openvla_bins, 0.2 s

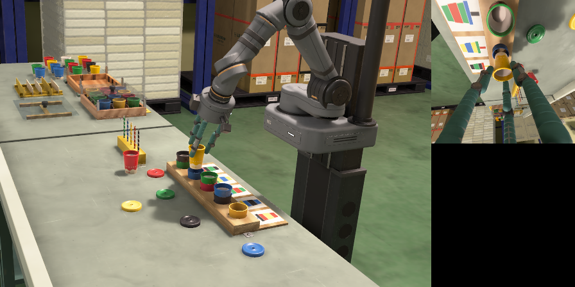R -55 12 1661, -33 72 61, -40 48 -78, 47. Base. Camera 706, 6 -94 -34

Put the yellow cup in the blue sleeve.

128 136 131 128 128 128 90 128 128 128
